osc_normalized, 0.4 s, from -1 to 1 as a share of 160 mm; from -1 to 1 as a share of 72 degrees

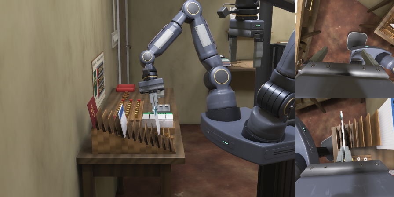R 380 -193 169, 3 48 -88, 90 -39 -18, 3. L 303 327 443, 0 0 -100, 0 -100 0, 110. Base. Camera 981 1258 619, -35 -90 -25, -93 37 -1

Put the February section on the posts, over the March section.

[-0.121, -0.394, 0.358, 0.240, -0.055, -0.101, 1.00, -0.001, -0.003, 0.001, 0.000, 0.000, 0.000, -1.00, 0.000, 0.000, 0.000]
